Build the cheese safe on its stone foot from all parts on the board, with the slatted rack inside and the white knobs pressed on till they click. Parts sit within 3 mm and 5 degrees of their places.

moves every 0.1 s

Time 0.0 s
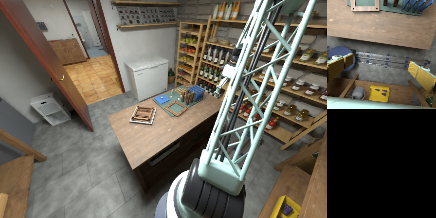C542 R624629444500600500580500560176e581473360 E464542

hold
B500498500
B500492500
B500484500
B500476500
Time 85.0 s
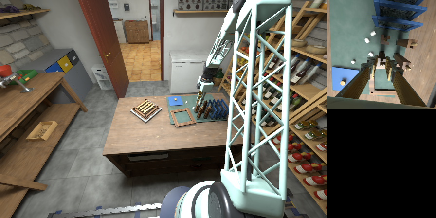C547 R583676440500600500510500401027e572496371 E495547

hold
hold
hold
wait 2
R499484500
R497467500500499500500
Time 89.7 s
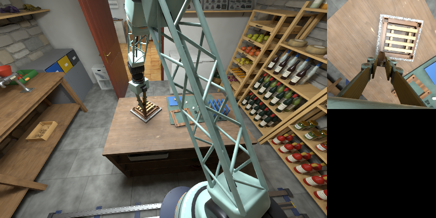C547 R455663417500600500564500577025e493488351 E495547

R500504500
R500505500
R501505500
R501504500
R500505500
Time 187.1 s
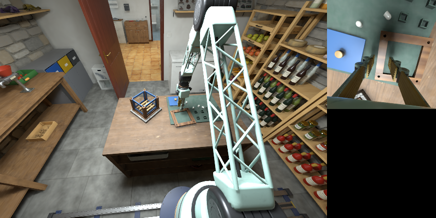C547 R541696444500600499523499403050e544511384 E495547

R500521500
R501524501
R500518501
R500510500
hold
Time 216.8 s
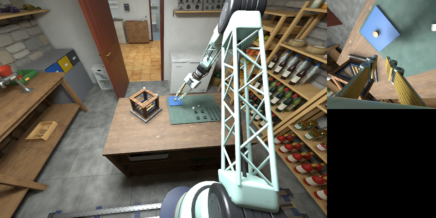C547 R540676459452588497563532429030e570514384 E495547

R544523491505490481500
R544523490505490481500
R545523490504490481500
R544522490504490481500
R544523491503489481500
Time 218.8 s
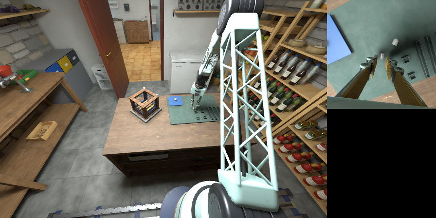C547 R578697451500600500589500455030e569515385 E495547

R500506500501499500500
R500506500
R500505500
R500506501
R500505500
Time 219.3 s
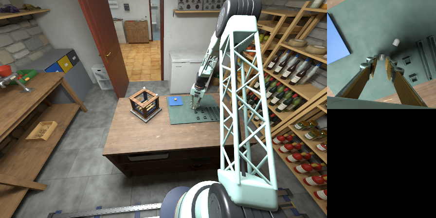C547 R578701451500600501590500456030e569517387 E495547

R500505500
R500505500
R500505500
R500505500
R500506500
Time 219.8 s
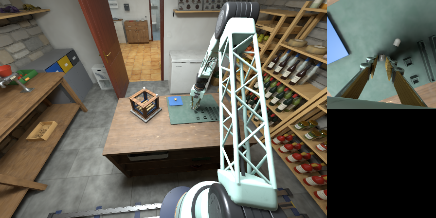C547 R578703451500600501590500456030e570519388 E495547

R500506500
R500506500
R500504500
hold
hold
hold
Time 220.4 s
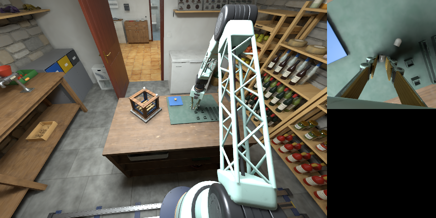C547 R578706451500600501590500456030e570521389 E495547

R500500500500500500470
hold
hold
hold
hold
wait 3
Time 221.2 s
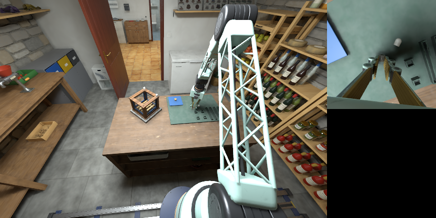C547 R578706451500600501590500456018e570521389 E495547

R499484500
R496467499500501501500
R485456495499504506500
R473459492497507511500
R464465490496508515500
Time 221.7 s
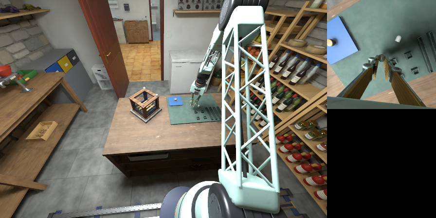C547 R572690449494600501587506451018e568509381 E495547

R459469489496509517500
R457473489496510518500
R457476489495510519500
R457478488494510519500
R458481489494510519500
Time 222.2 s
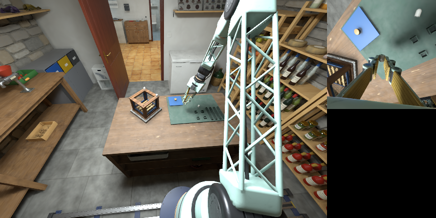C547 R549676443467594498572524435018e568501376 E495547

R457482489494509519500
R457482488493509519500
R457482488492509519500
R457483488492509519500
R457484488492508519500
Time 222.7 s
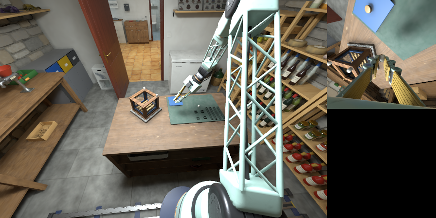C547 R527666436441580495551533421018e568500375 E495547

R457484488491507519500
R457484489491507519500
R457485489490507519500
R457487488490507518500
R458487488490506518500
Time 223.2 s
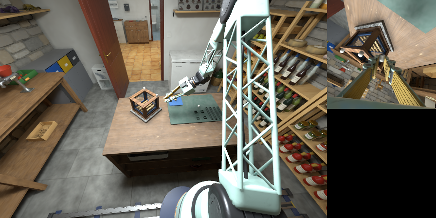C547 R507658431421561493532532411018e566505379 E495547

R458487488489505518500
R457488488489505518500
R457489488489504518500
R458490488489504518500
R458493488488503518500
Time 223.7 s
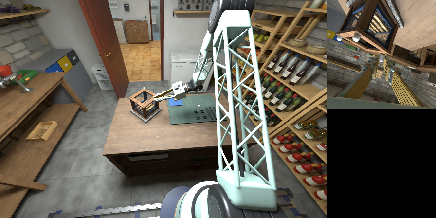C547 R482651424406533492515519403018e559514386 E495547

R458495488488502518500
R458500488488502518500
R460506489488502517500
R470515491491501513500
R482521494495501509500
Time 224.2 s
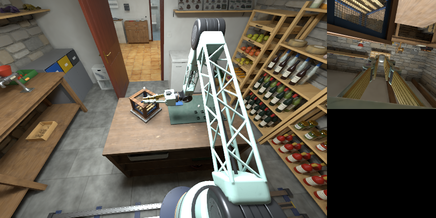C547 R463651418401507491509503400018e547534396 E495547

R493516497
R498508499
R500501499
R500500500499500499500
hold
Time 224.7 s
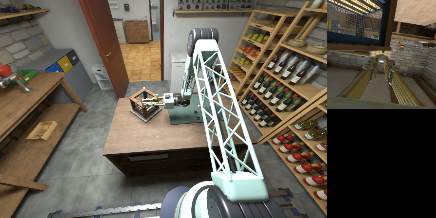C547 R460657417400501492508500400018e545540399 E495547

hold
hold
R500502499
R500504499
R500505500
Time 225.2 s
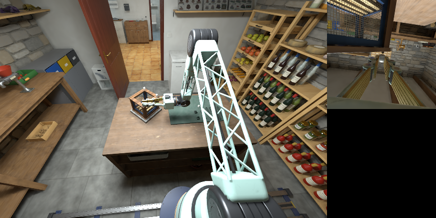C547 R460658417400501491509500400018e545541399 E495547

R500505500
R500505500
R500505500
R500505500
R500504500
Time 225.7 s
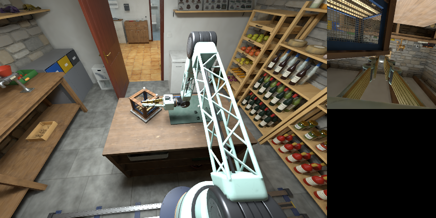C547 R460660417400501491509500400018e545544400 E495547

hold
R500501500
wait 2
R500503500
R500506500
R500508500
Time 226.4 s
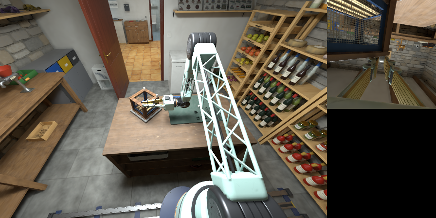C547 R460661417400500491509500400018e545545401 E495547

R499510500
hold
hold
R500505500
R500502500500500498511
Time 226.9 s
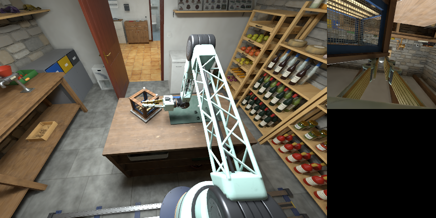C547 R459661417400499491509500400018e545547401 E495547

R500500500
R500499500
R500498500
hold
hold
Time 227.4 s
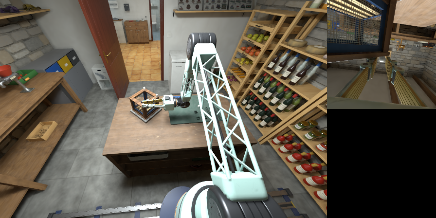C547 R460661417400500491509500400030e545545401 E495547

hold
hold
hold
R500483500
R503468501501500499508
R518466505504499493500
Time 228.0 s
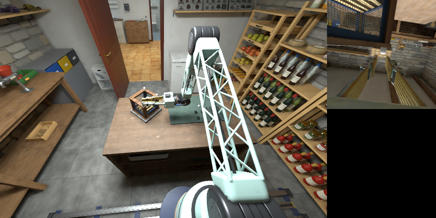C547 R460654417400501491509500400030e545538398 E495547

R536477512506499488500
R549491517508499485500
R553503518509498484500
R553512518510497483500
R553515518510497482500
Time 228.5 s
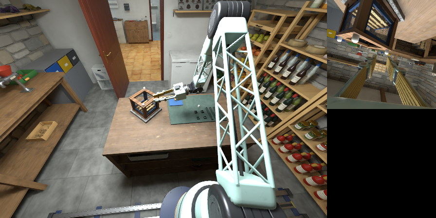C547 R484651425404527491512512402038e562519388 E495547

R552517517509497482500
R552518518509497481500
R552520518509496481500
R552520517508496481500
R551521518508496482500
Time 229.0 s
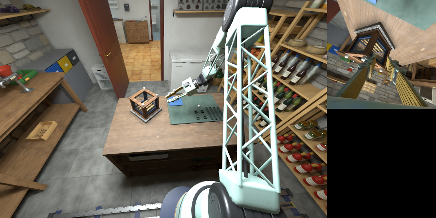C547 R512660434417555492524523406038e573511382 E495547

R551521517508495481500
R551522517508495481500
R551523518507495481500
R552523517507494481500
R551523517507494481500
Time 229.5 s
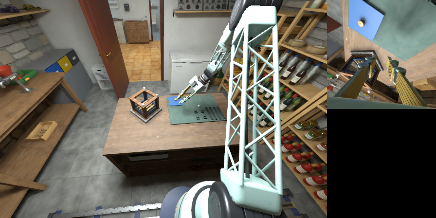C547 R539671444437578494540526412038e578510381 E495547

R551523517506494481500
R551523517506494480500
R551523517505493480500
R551522516505493480500
R552523518505493480500
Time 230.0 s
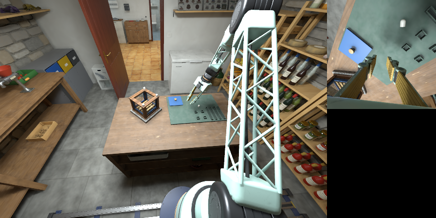C547 R566682453464593496557519420038e581513382 E495547

R551522517505493480500
R551522517504493480500
R549522516503493481500
R542519515503494483500
R532514511502495486500
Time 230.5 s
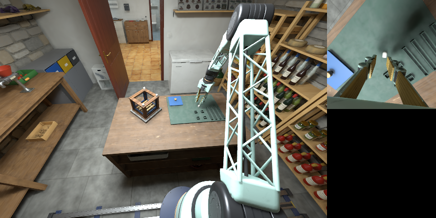C547 R594693462494600499571504430038e582520386 E495547

R518508506501497491500
R506504502501499495500
hold
hold
hold
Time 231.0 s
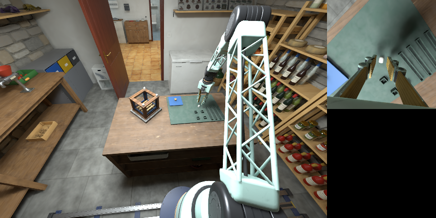C547 R597695463500600500573500431038e581521387 E495547

hold
R499513500
R500525500
R500529500
R500522499
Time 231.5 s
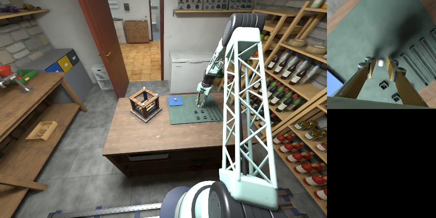C547 R597703463500600500573500431038e581527390 E495547

R500511499
R500504500
hold
R500499500500500500462
hold
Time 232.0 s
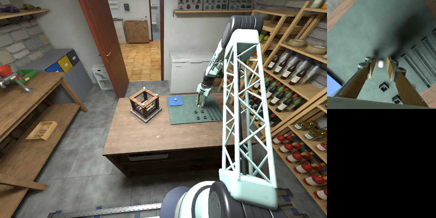C547 R597706463500600500573500431034e581529391 E495547

hold
hold
hold
hold
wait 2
R497485500
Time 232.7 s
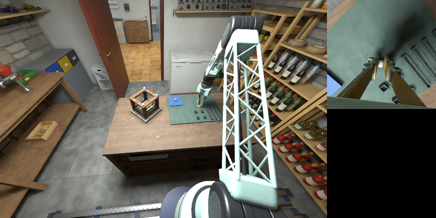C547 R597706463500600500573500431018e582529391 E495547

R493469499501500499500
R483457498502501496500
R472458497504501493500
R462462496504501491500
R457465495505501491500
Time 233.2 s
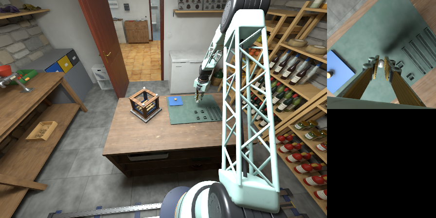C547 R586687462508599507572499430018e569511383 E495547

R455469496505501491500
R453471495506502490500
R452473495506502490500
R451475495506502490500
R451477495506502490500
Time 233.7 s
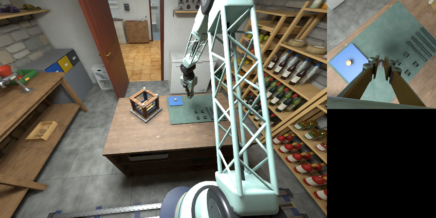C547 R561671459525595518569495428018e544496373 E495547

R450477495507501490500
R450478494507501489500
R451479494508502489500
R450480495508502489500
R450480495508502490500
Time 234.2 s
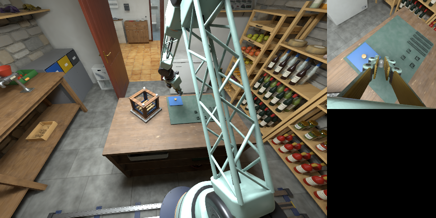C547 R534659456543585531566493425018e517491364 E495547

R449481495508502490500
R449482494508502489500
R448482494508501489500
R448482494508501489500
R449483494509502489500
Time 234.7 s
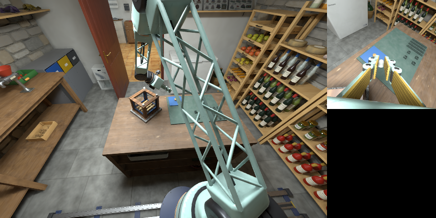C547 R507649452558570541563493423018e491494356 E495547

R449484494509501489500
R449485494509501489500
R449485493509501489500
R448487494509501489500
R447488494509501488500
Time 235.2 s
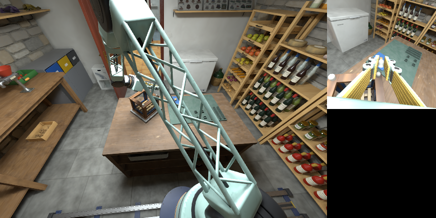C547 R482641449569554549561494421018e467505350 E495547

R447490494510501488500
R448492494510501488500
R447494494510500488500
R447496494510500488500
R447500493510500488500
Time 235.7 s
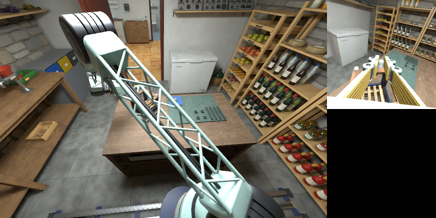C547 R450635446579529554558497418018e444525345 E495547

R447505494510499488500
R450513494510499488500
R453521495509499489500
R462532496508499490500
R471542497506498492500
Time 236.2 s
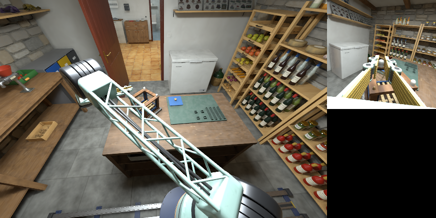C547 R424642442583507555556500417018e425559342 E495547

R484543499504497494500
R494537500
R501522501500499499500
hold
R502502500
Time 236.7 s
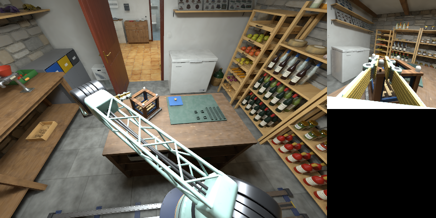C547 R419656441582499557557500418018e421578342 E495547

hold
hold
hold
hold
R501501501
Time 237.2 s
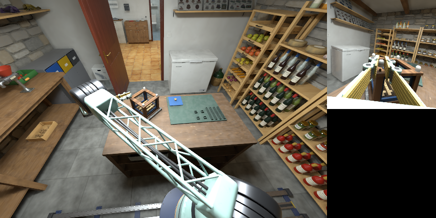C547 R419656442582500557557500418018e421577342 E495547

hold
hold
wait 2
R500501500
R500503499
R500504499
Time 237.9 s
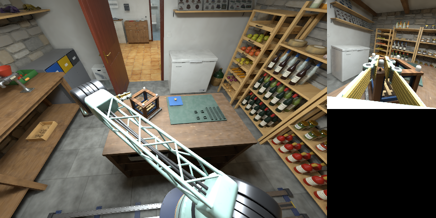C547 R419657442582500557557500418018e421577342 E495547

R500503500
R500503500
R500504500
R500505500
R500505500
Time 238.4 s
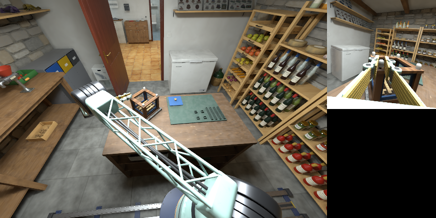C547 R419659442582500557557500418018e420579342 E495547

R500504500
R500504500
hold
hold
R500504500
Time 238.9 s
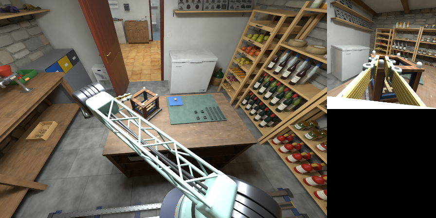C547 R419661442582500557557500418018e420581342 E495547

R500507500
R500509500
R500511500
hold
hold
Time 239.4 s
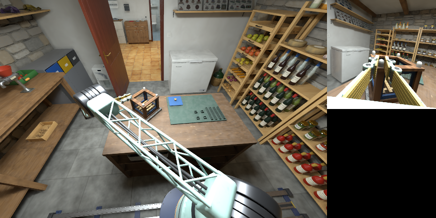C547 R419661442582498557557500418019e420583343 E495547

R500506500
R500503500498499502511
R500501500
R500500500499500501500
hold
